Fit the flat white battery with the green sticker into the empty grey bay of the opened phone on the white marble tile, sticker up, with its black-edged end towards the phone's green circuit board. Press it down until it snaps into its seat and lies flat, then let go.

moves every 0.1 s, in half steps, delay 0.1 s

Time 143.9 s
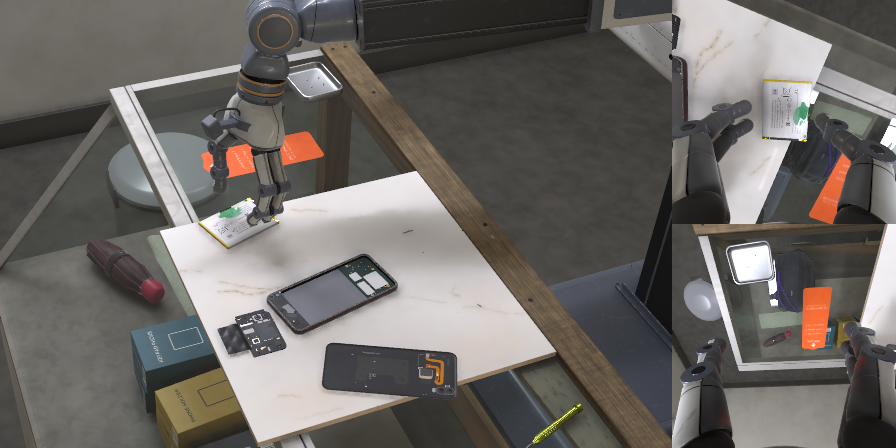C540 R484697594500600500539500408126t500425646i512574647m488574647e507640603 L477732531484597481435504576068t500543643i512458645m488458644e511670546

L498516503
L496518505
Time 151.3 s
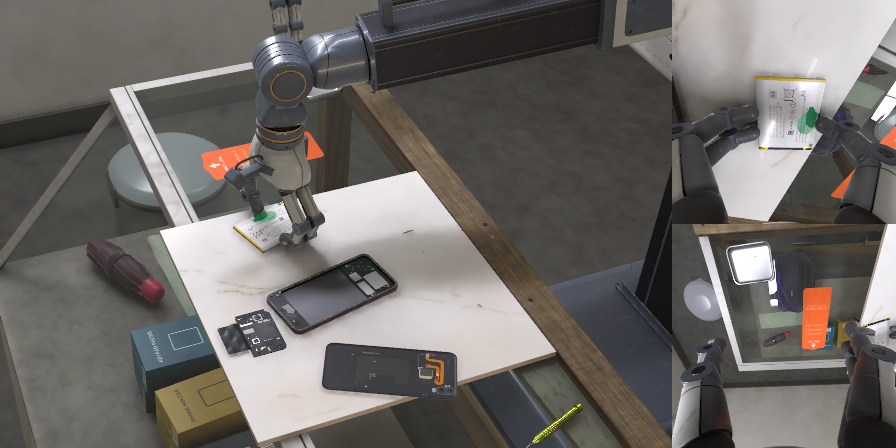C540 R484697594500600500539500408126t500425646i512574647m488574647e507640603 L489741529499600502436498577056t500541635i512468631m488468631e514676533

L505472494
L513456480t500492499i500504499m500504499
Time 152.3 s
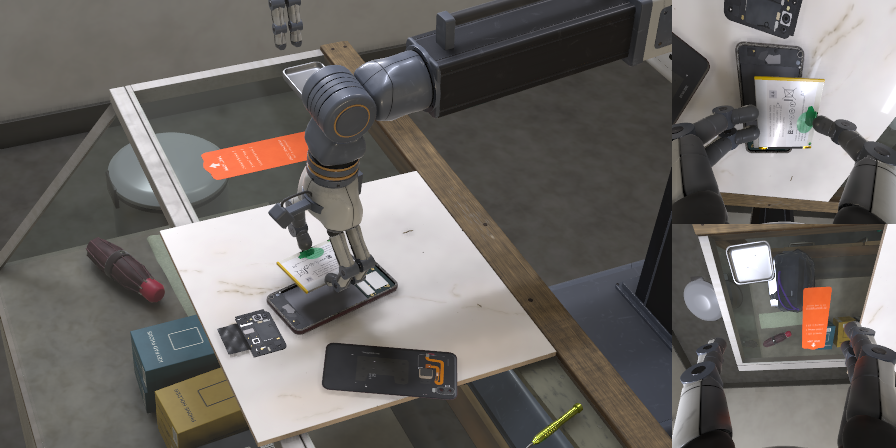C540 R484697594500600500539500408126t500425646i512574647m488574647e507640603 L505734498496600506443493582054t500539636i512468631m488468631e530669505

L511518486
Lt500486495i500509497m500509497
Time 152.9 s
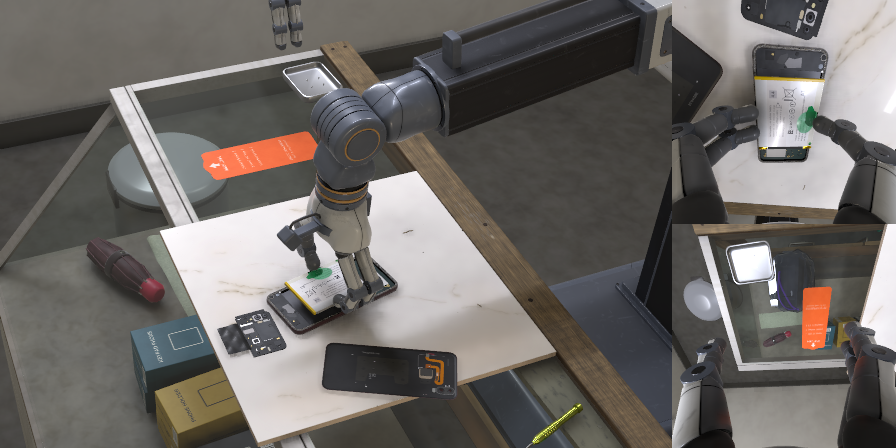C540 R484697594500600500539500408126t500425646i512574647m488574647e507640603 L506737496497600505443494582054t500539636i512468631m488468631e531672504

hold
Lt500482494i500512496m500512496
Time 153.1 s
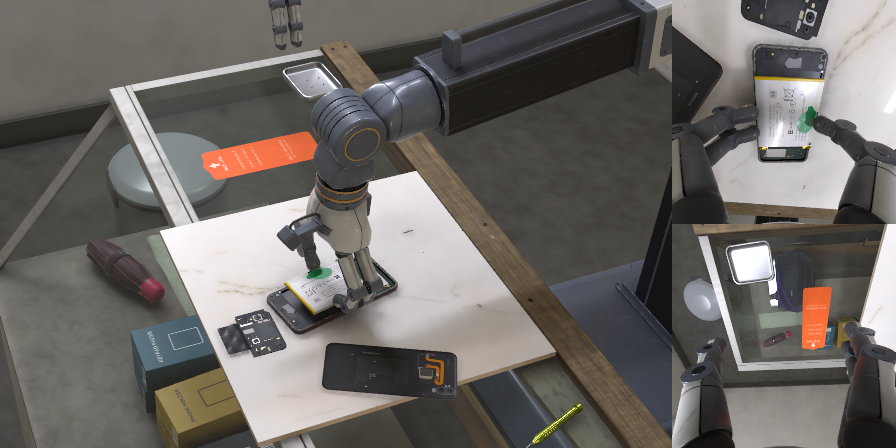C540 R484697594500600500539500408126t500425646i512574647m488574647e507640603 L506736496497600505443494582054t500539635i512468631m488468631e531672504

hold
hold
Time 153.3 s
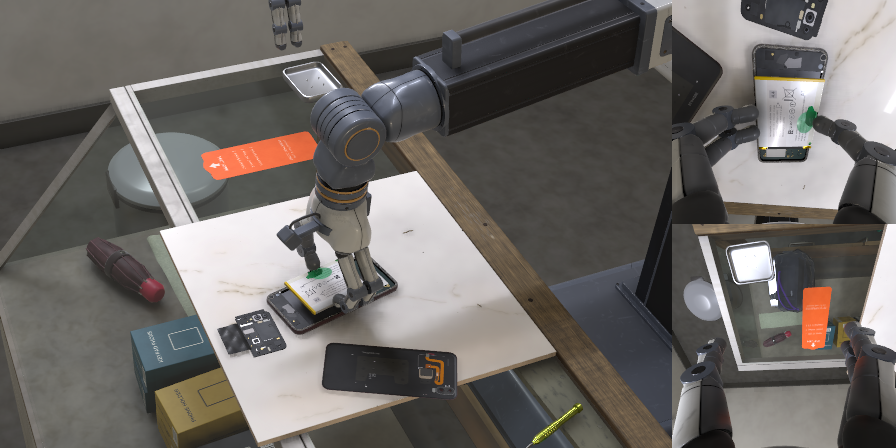C540 R484697594500600500539500408126t500425646i512574647m488574647e507640603 L506736496497600505443494582054t500539636i512468631m488468631e531672504

hold
hold
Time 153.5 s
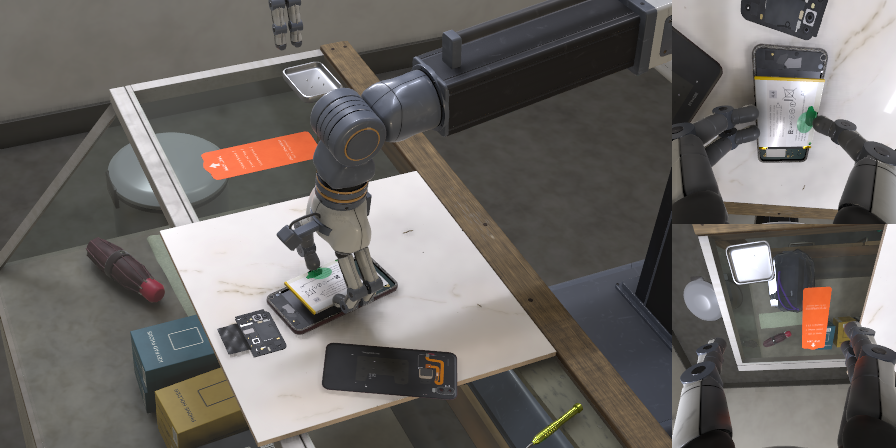C540 R484697594500600500539500408126t500425646i512574647m488574647e507640603 L506736496497600505443494582054t500539636i512468631m488468631e531672504

hold
L497500500500500503500
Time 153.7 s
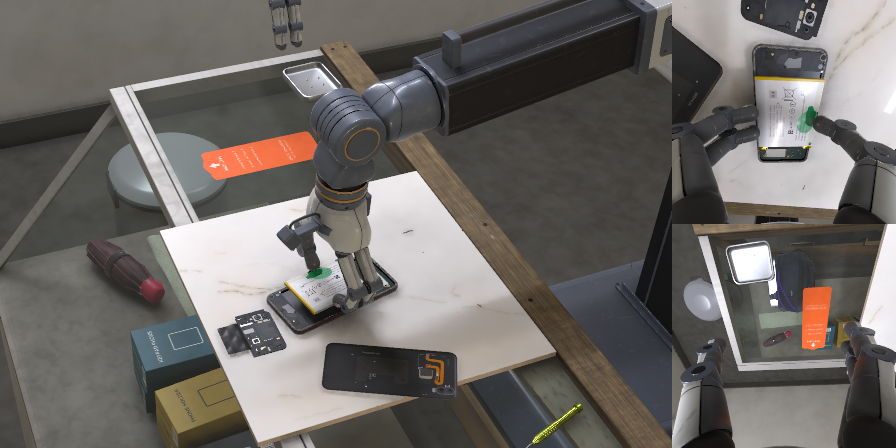C540 R484697594500600500539500408126t500425646i512574647m488574647e507640603 L506736496497600505443494582054t500539636i512468631m488468631e531672504

L496502499503502502500
L497506498
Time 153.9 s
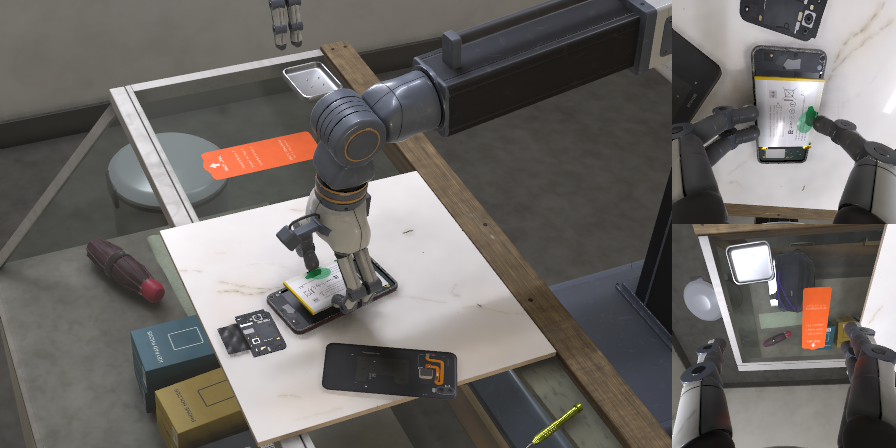C540 R484697594500600500539500408126t500425646i512574647m488574647e507640603 L506737496496600506444492582054t500539636i512468631m488468631e531672503

L500508497
L501508498
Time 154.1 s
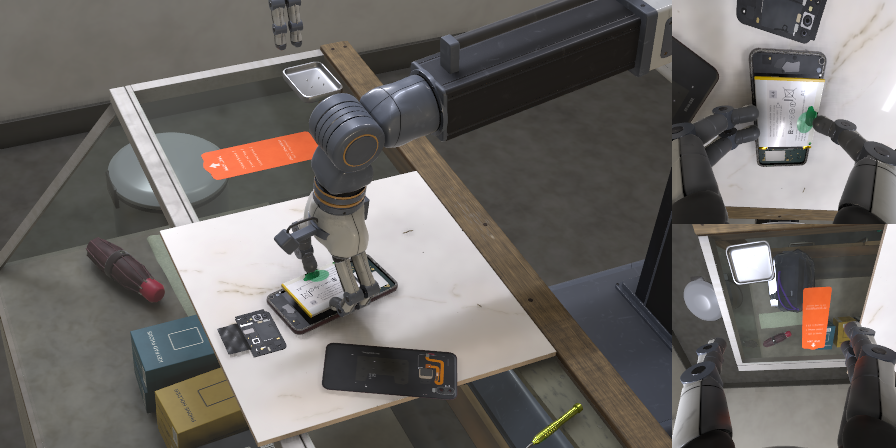C540 R484697594500600500539500408126t500425646i512574647m488574647e507640603 L505738496496600507444492582054t500539636i512468631m488468631e530673503

L502506501
hold
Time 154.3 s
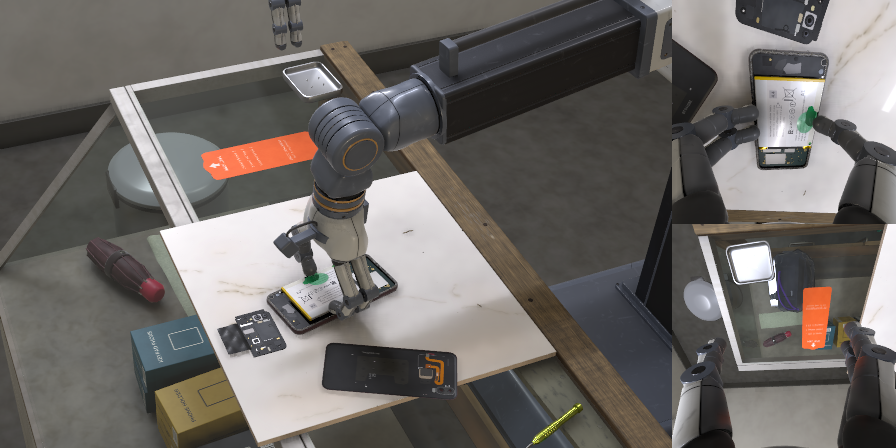C540 R484697594500600500539500408126t500425646i512574647m488574647e507640603 L505739496496600507444492582054t500539636i512468631m488468631e530674503

hold
hold
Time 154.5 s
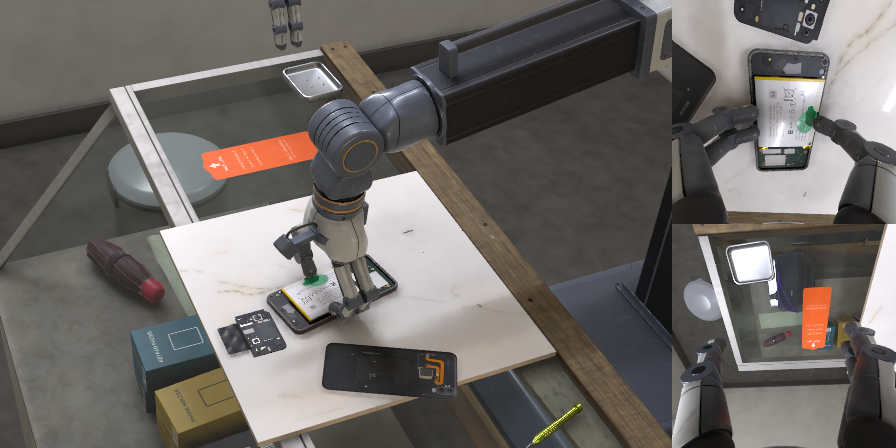C540 R484697594500600500539500408126t500425646i512574647m488574647e507640603 L505739496496600507444492582054t500539636i512468631m488468631e530674503

hold
hold
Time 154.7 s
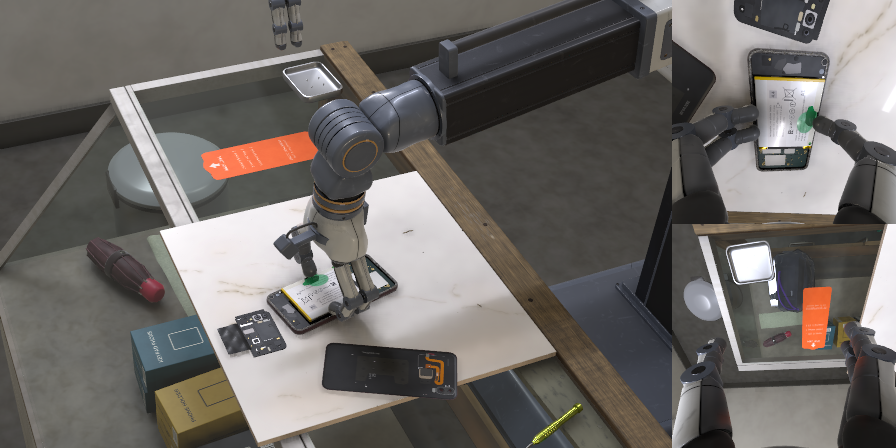C540 R484697594500600500539500408126t500425646i512574647m488574647e507640603 L505739496496600507444492582054t500539636i512468631m488468631e530674503

L503498500
hold
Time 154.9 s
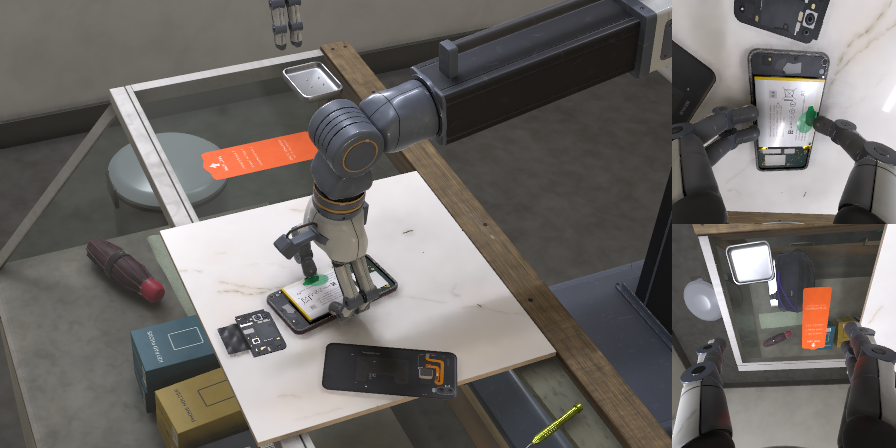C540 R484697594500600500539500408126t500425646i512574647m488574647e507640603 L505739496496600507444492582054t500539636i512468631m488468631e530674503

hold
hold
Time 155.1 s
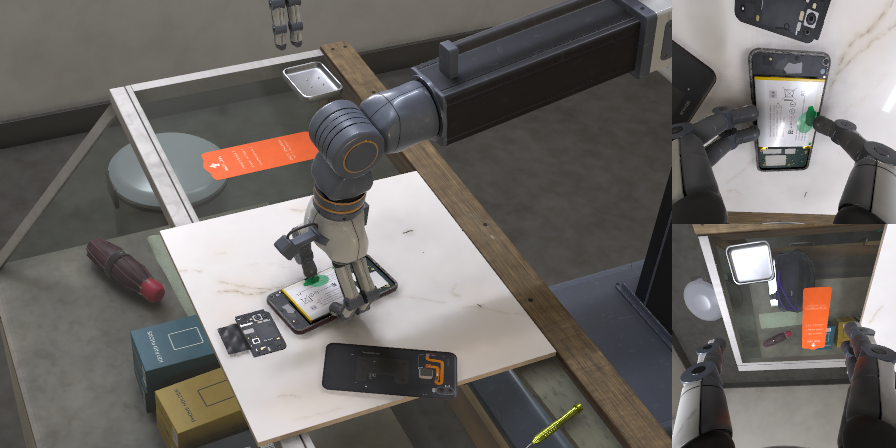C540 R484697594500600500539500408126t500425646i512574647m488574647e507640603 L505739496496600507444492582054t500539636i512468631m488468631e530674503

hold
hold
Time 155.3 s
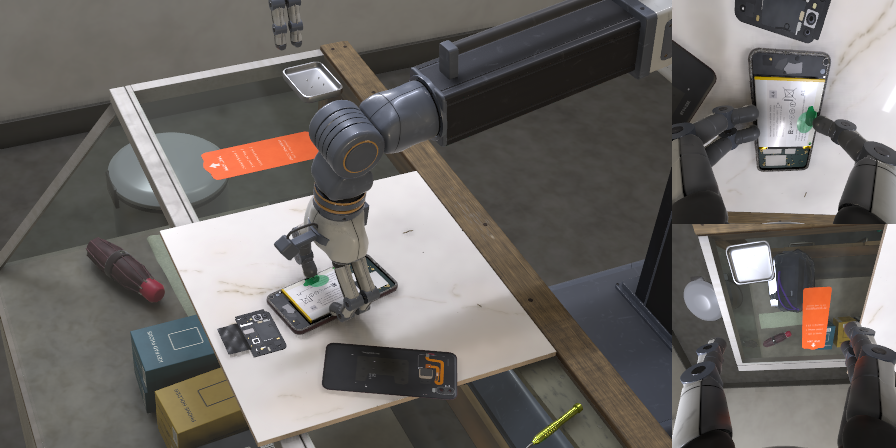C540 R484697594500600500539500408126t500425646i512574647m488574647e507640603 L505739496496600507444492582054t500539636i512468631m488468631e530674503

hold
hold
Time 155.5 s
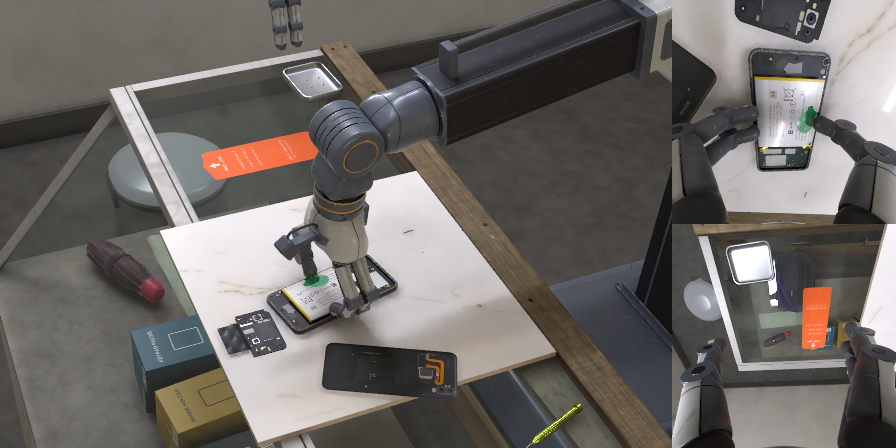C540 R484697594500600500539500408126t500425646i512574647m488574647e507640603 L505739496496600507444492582054t500539636i512468631m488468631e530674503

hold
L503494500t500490497i500506498m500506498
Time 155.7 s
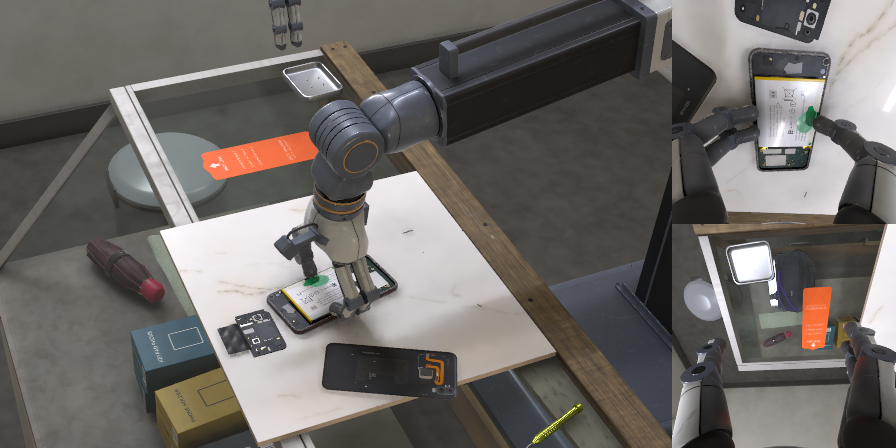C540 R484697594500600500539500408126t500425646i512574647m488574647e507640603 L505739496496600507444492582054t500539636i512468631m488468631e530674503

L503492500t500499500i500501500m500501500
L503490500t500501501i500498502m500498502
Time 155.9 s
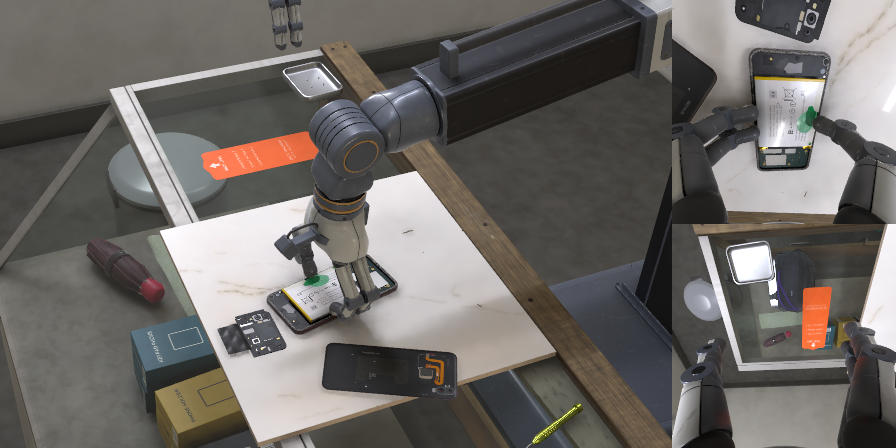C540 R484697594500600500539500408126t500425646i512574647m488574647e507640603 L506739496496600507444492582054t500539636i512468631m488468631e531674503

L502490501t500504504i500497504m500497504
L502488501t500505505i500495507m500494507
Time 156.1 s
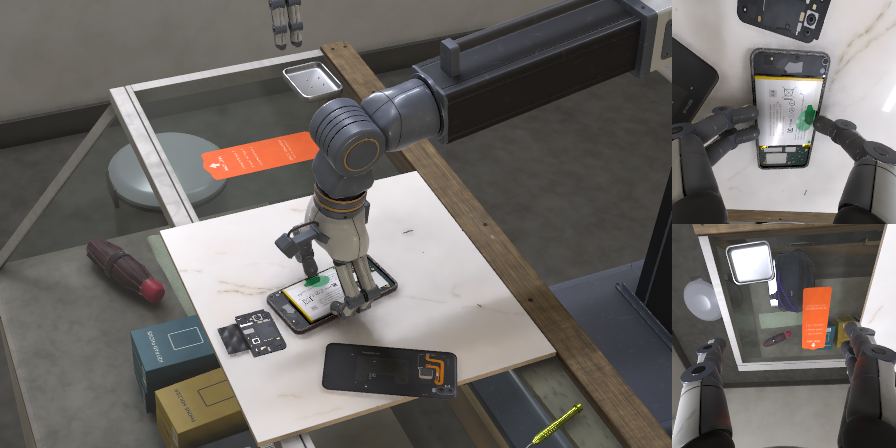C540 R484697594500600500539500408126t500425646i512574647m488574647e507640603 L506738496496600507444492582057t500540637i512466633m488466633e531673503

L500490500t500502503i500495507m500495507
L500492500t500499501
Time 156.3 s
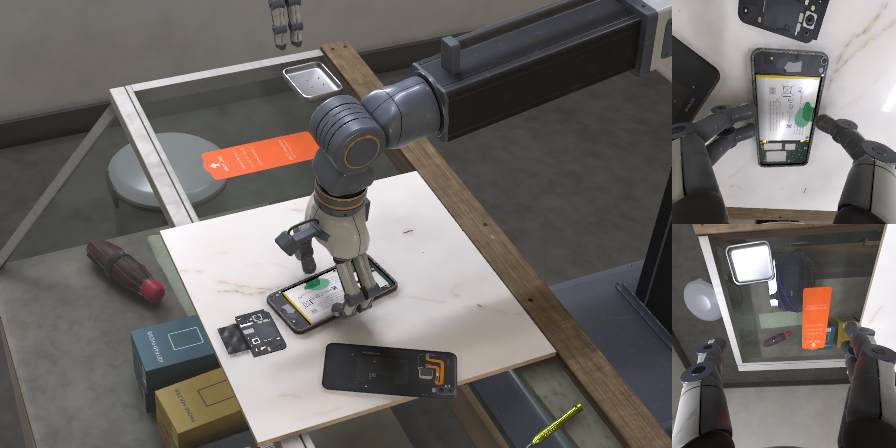C540 R484697594500600500539500408126t500425646i512574647m488574647e507640603 L506737496496600507444492582064t500544640i512462638m488462638e531672503

Lt500497499
hold
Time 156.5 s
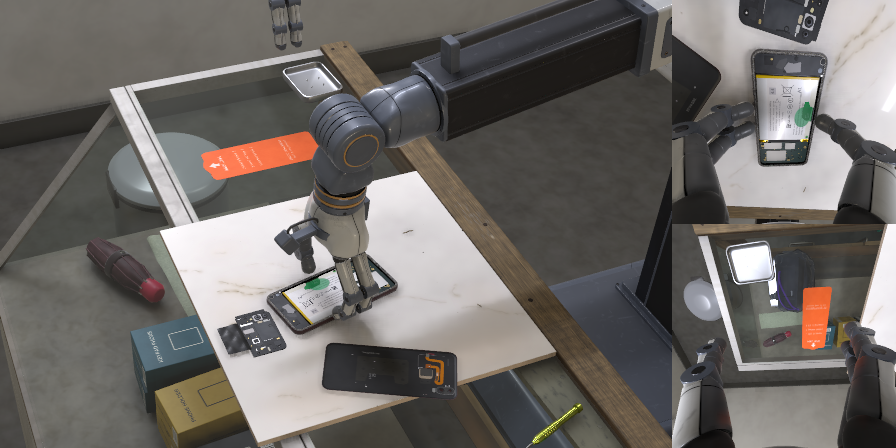C540 R484697594500600500539500408126t500425646i512574647m488574647e507640603 L505737496496600507444492582064t500542640i512461640m488461640e530672502

hold
L498490506
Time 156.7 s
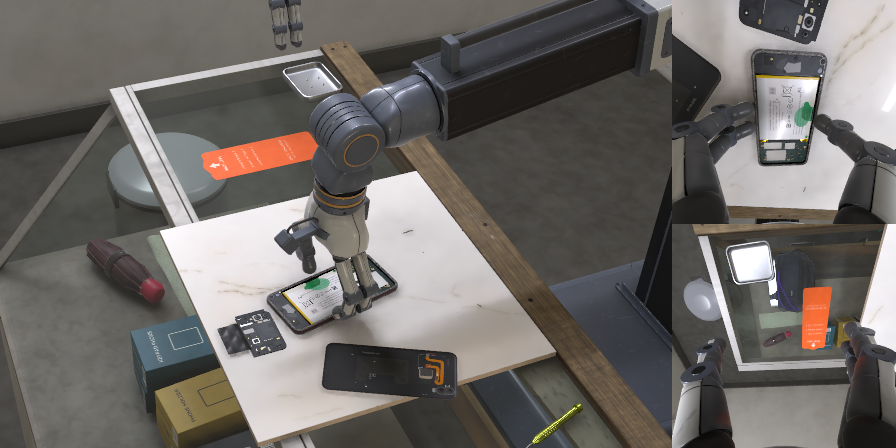C540 R484697594500600500539500408126t500425646i512574647m488574647e507640603 L505737496496600507444492582063t500541639i512461640m488461640e530672502

L493484512
L486484525
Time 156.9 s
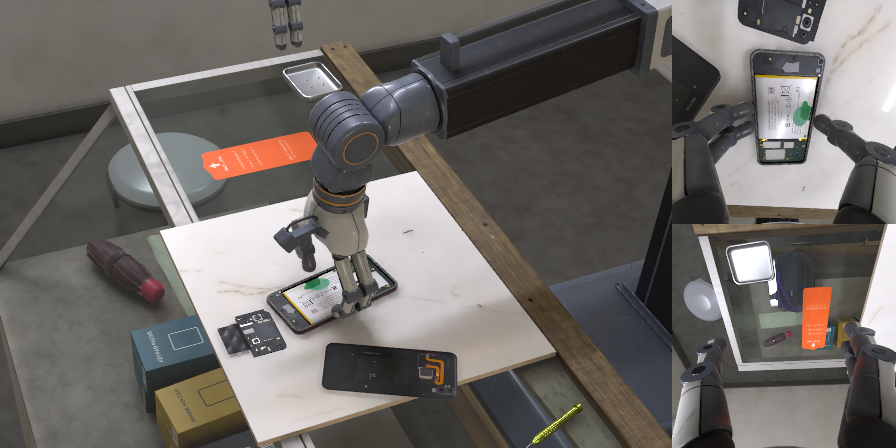C540 R484697594500600500539500408126t500425646i512574647m488574647e507640603 L505736497496600507444492582062t500540639i512461640m488461640e530671503

L479488534
L477494537
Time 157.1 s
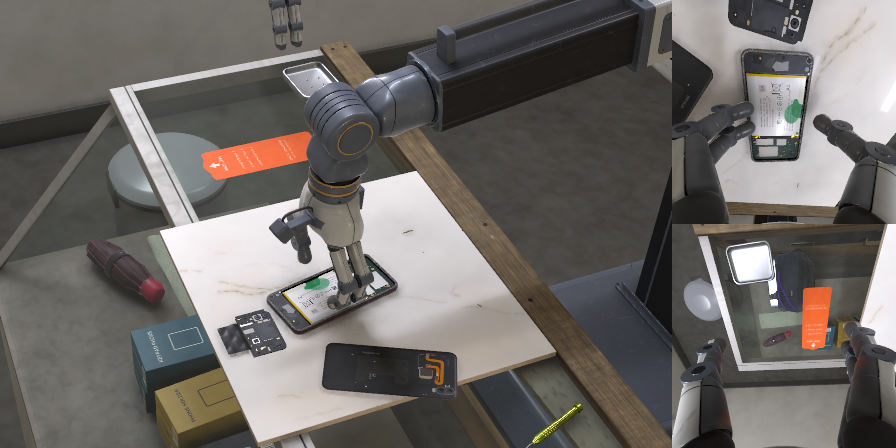C540 R484697594500600500539500408126t500425646i512574647m488574647e507640603 L503735500496600507444492582062t500540639i512461640m488461640e528670506

L479500531
L486508522
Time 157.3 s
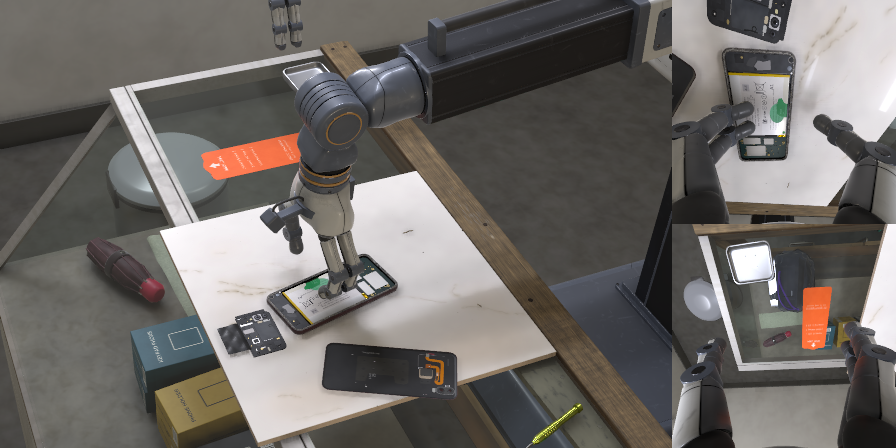C540 R484697594500600500539500408126t500425646i512574647m488574647e507640603 L500735504496600507444492582062t500540639i512461640m488461640e526670509

L493512512
L498514506
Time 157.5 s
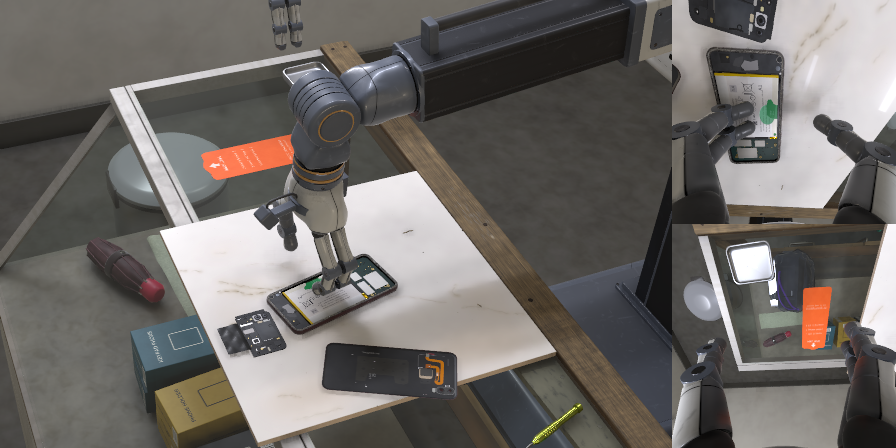C540 R484697594500600500539500408126t500425646i512574647m488574647e507640603 L499737505496600507444492582062t500541639i512461640m488461640e525672510

L500514503
L502514501
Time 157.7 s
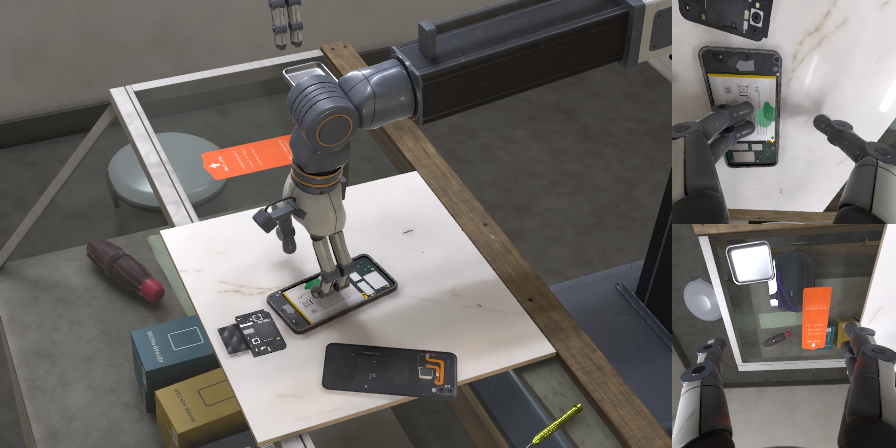C540 R484697594500600500539500408126t500425646i512574647m488574647e507640603 L499738505496600507444492582062t500541639i512461640m488461640e525673510

L502518501
L502518501502500501500
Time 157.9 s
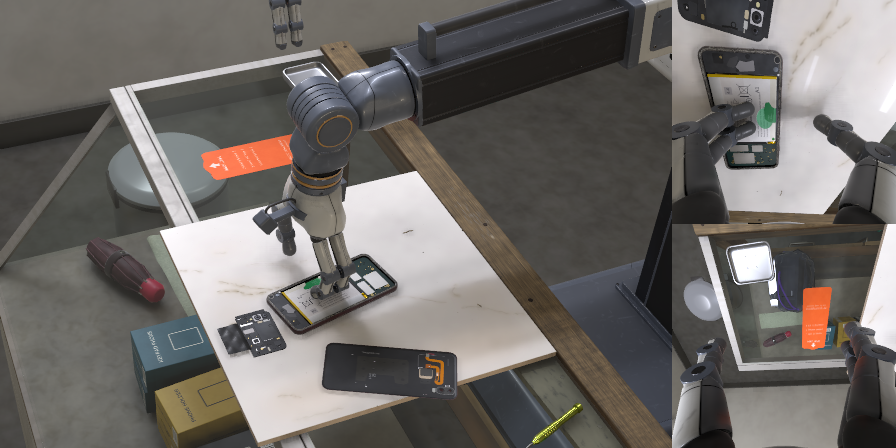C540 R484697594500600500539500408126t500425646i512574647m488574647e507640603 L499738505496600506444493582061t500541639i512462639m488462639e524673510

hold
Li500498502m500498502
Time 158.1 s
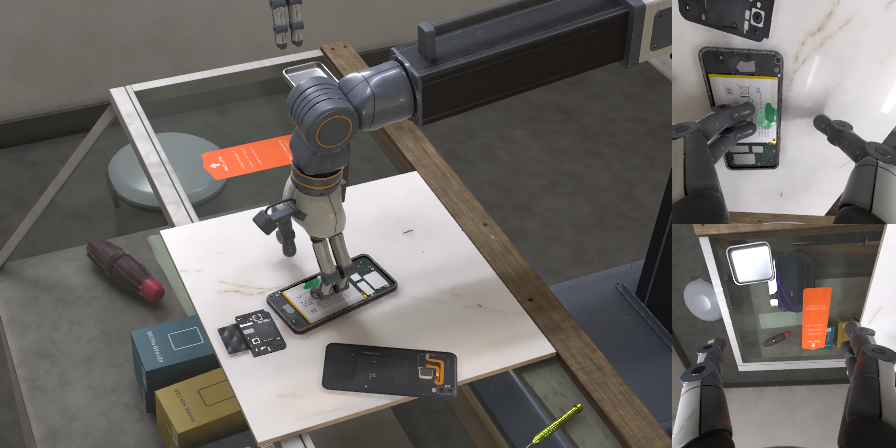C540 R484697594500600500539500408126t500425646i512574647m488574647e507640603 L499738505496600505444493582061t500541639i512463638m488463638e524673511

Lm500497503
Li500497503
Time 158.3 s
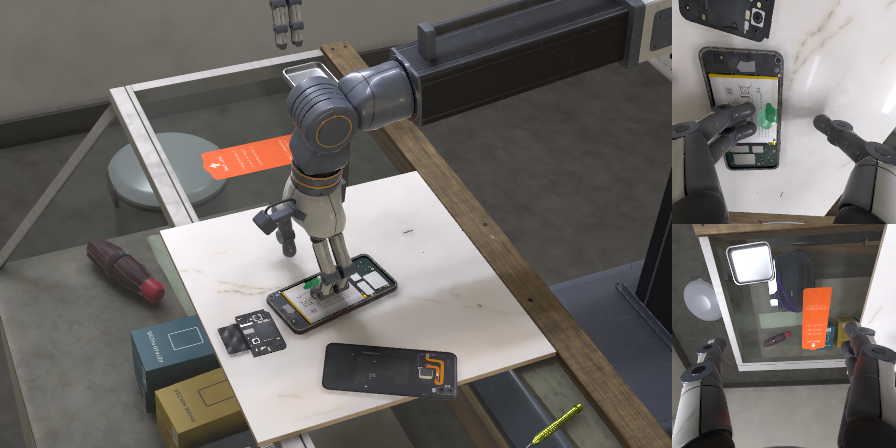C540 R484697594500600500539500408126t500425646i512574647m488574647e507640603 L499738505496600505444494582061t500540639i512463638m488463638e524673511

Li500496503
Lm500496504
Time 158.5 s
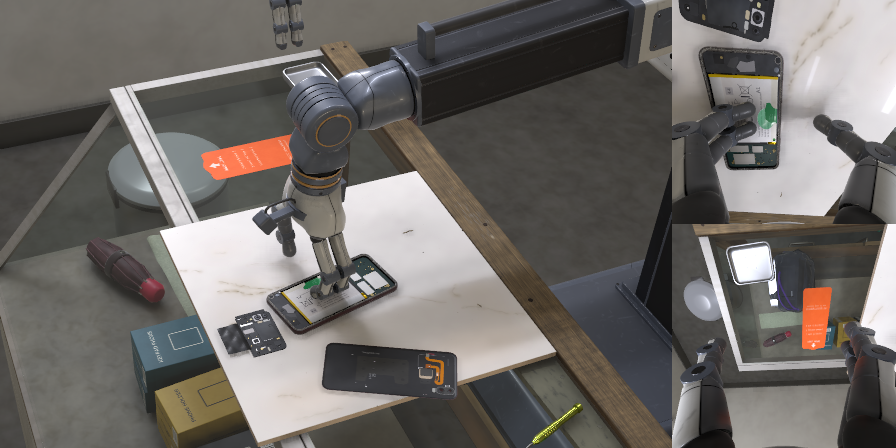C540 R484697594500600500539500408126t500425646i512574647m488574647e507640603 L499738505496600505444494582061t500540639i512463639m488463639e524673511

Li500495503
L502514501
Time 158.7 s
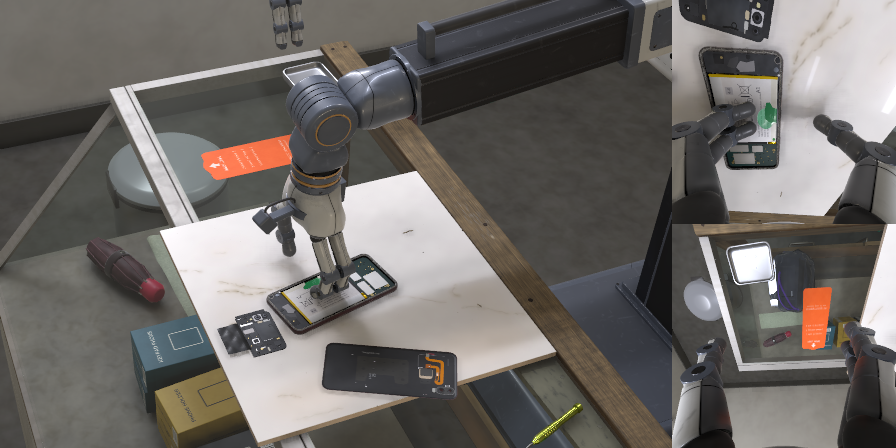C540 R484697594500600500539500408126t500425646i512574647m488574647e507640603 L499738505496600505444494582061t500540639i512462640m488462639e524673511

L502500501m500495503
L503482502i500495502
